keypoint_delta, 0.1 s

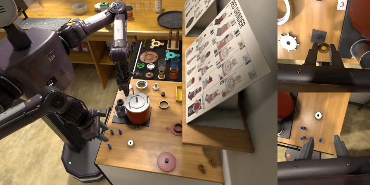R -191 656 340, 35 93 5, 15 0 -99, 43. L -130 789 681, 0 100 -1, -16 -1 -99, 25. Base. Camera 856, -6 76 65, 100 7 0

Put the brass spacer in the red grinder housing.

R500500500 L493457473504500524496499476 B500500500
